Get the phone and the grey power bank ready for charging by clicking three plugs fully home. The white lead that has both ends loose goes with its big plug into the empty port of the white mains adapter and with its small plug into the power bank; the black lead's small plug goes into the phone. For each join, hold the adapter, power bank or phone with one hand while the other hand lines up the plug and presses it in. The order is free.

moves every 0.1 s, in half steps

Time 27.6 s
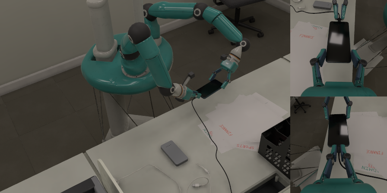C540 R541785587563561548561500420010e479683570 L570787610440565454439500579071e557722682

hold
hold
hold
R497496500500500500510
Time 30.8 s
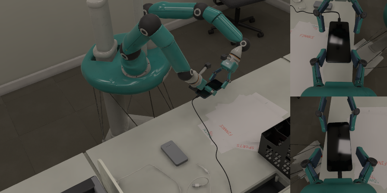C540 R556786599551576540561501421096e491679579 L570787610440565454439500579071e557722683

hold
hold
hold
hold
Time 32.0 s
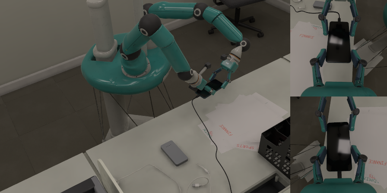C540 R556786599551576540561501421071e491679579 L570787610440565454439499579071e557722683

hold
hold
L500496500500500500525
hold
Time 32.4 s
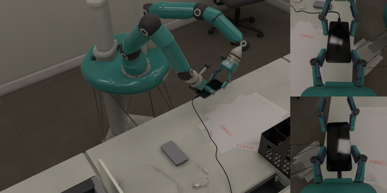C540 R556786599551576540561501421071e491679579 L570787610440565454439499579071e557722682

R497498500
hold
hold
hold
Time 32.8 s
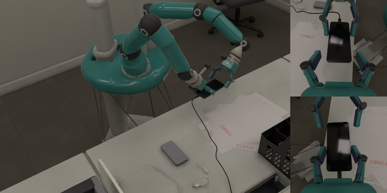C540 R556787599551576540561501421071e491679579 L570787610440565454439499579096e557722682

hold
L497498500
L502494504
L513482513
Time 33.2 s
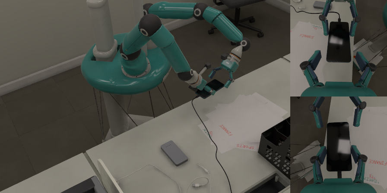C540 R556787599551576540561501421071e491679579 L571786610439565454439499579096e557722683

R494490495 L524470519
R480480484500502500500 L528464522
R468470470500508500500 L527466521
R465462454500520500500 L521472519
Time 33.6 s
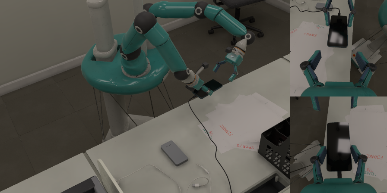C540 R551782594553576537557501418071e486677580 L577780615440565454439500579096e558721685

R467460446500528500500 L514482514
R467460441500534500500 L506490505
R469460440500536500500
R469460440500536500500
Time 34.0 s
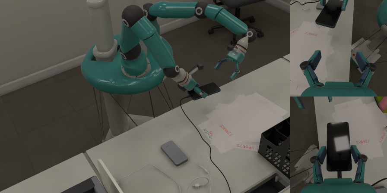C540 R544774580561576523534501406071e474670584 L578778616439565454439499579096e559722686

R467460438500536500500
R467460438500534500500
R469460440499534502500
R469460440497536500500
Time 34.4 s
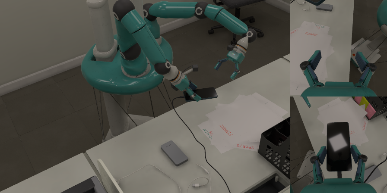C540 R537766566564577505507501400071e464666590 L578778616439565454439499579096e559722686

R467460438498536499500
R464462436500536500500
R459464432502536501500
R453466430500536500500
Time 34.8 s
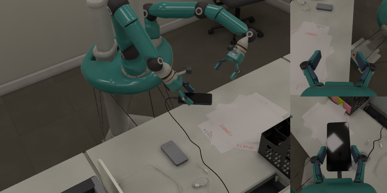C540 R529758551563577488480501402071e458663596 L578778616439565454439499579096e559722686

R446468429499536502500
R435472431499536502500
R426474432498534499500
R418476436498532499500
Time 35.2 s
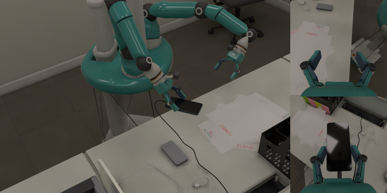C540 R514752536558576471455501411071e455661601 L578778616439565454439499579096e559722686

R415482440499530502500
R416486439499528502500
R417492437500528500500
R416502439500530500500
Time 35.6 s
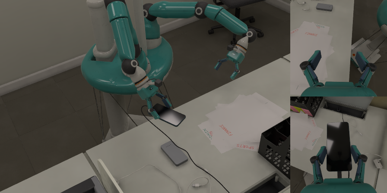C540 R496751522550576459436501423071e455661601 L578778616439565454439499579096e559722686

R419514451498530499500
R430532470498526499500
R443546488499522502500
R456552504500518503500
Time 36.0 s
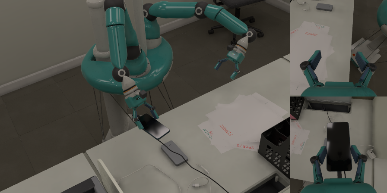C540 R481759516542576450423501437071e455663596 L578778616439565454439499579096e559722686

R466550514500514503500
R476546517502512501500
R483542515502510501500
R483544515500510500500
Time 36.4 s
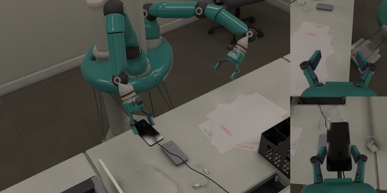C540 R477770519537576447417501444071e454666591 L578778616439565454439499579096e559722686

R480546515500510500500
R478550515500510500500
R478556515500512500500
R476564517500514500500
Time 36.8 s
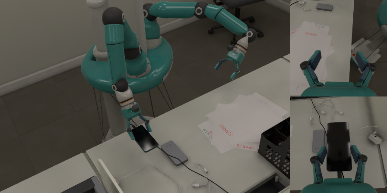C540 R472783522532576444413501451071e453670583 L578778616440565454439499579096e559722686

R475568516500514500500
R476562511500512500500
R477554507500510503500
R480548502500508503500
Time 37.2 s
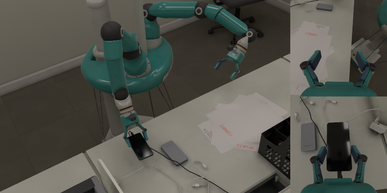C540 R467797524526576441409500459071e451680572 L578778616440565454439499579096e559722686

R481546498500508500500
R482546496500508500500
R484542495500508500500
R487536494500506500500
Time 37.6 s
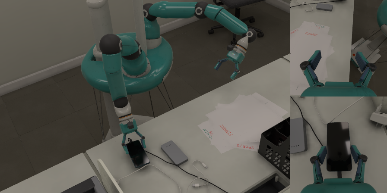C540 R464807522523576440406501465071e449690563 L578778616440565454439499579096e559722686

R491526495500504500500
R494512498
hold
hold
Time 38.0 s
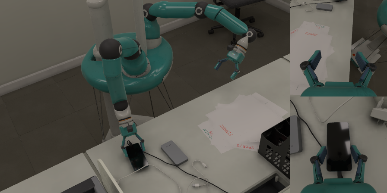C540 R463811522522576439406501466071e448694561 L578778616439565454439499579096e559722686

hold
hold
hold
hold
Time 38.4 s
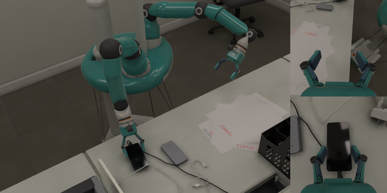C540 R463811522522577440406501466071e448694561 L578778616439565454439499579096e559722686

R499496502
hold
hold
hold
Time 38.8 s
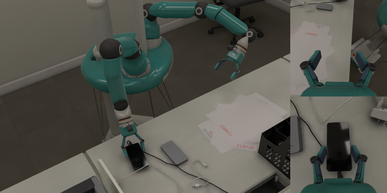C540 R463810522522577440406501466071e448694561 L578778616439565454439499579096e559722686

hold
hold
hold
R490500487499496502500
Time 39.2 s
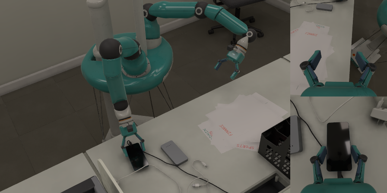C540 R463811522522577440406501466071e448694561 L578778616439565454439499579096e559722686

R484502472499494502500
R487502462500494500500
R495500461500492500500
R503498461499492502500
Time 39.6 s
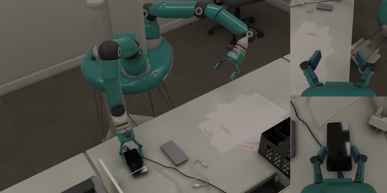C540 R461812513525577441408500461071e447696560 L578778616440565454439499579096e559722686

R507498462499492502500
R509498466500494500500
R507498472500496500500
R504502482500496500500
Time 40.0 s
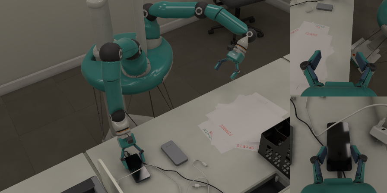C540 R463812507527577442410499457071e448697559 L578778616440565454439499579096e559722686

R502506491
R500502497500500500500
hold
hold
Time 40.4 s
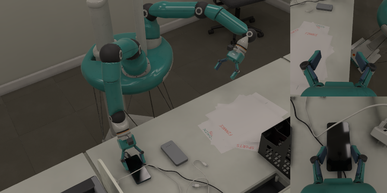C540 R463813505527577443410500457071e448698558 L578778616439565454439499579096e559722686

hold
hold
hold
hold
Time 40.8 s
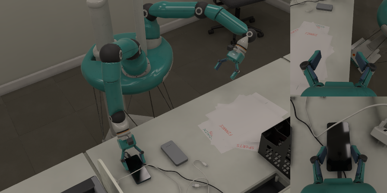C540 R463813506527577443410500457071e448698558 L578778616439565454439499579096e559722686

hold
R500500500500500500525
hold
hold
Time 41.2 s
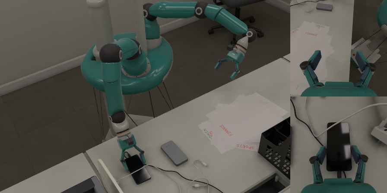C540 R463813506527577443410500457077e448698558 L578778616439565454439499579096e559722686

hold
hold
hold
hold
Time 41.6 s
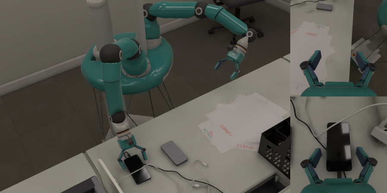C540 R463813505527577443410500457096e448699558 L578778616439565454439499579096e559722686

hold
hold
R495484506
R490464520
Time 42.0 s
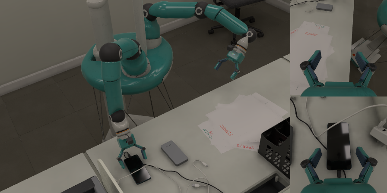C540 R463812506527577443410500457096e448697559 L578778616439565454439499579096e559722686

R494448531504498498500
R503442538512496497500
R518456535520494498500
R533476526524492501500
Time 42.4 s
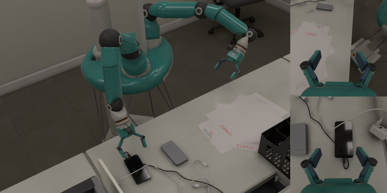C540 R465801514530583452412506454096e449686566 L578778616439565454439499579096e559722686

R538488520523492506500
R539492518521492512500
R539492518516494515500
R538492517511496519500
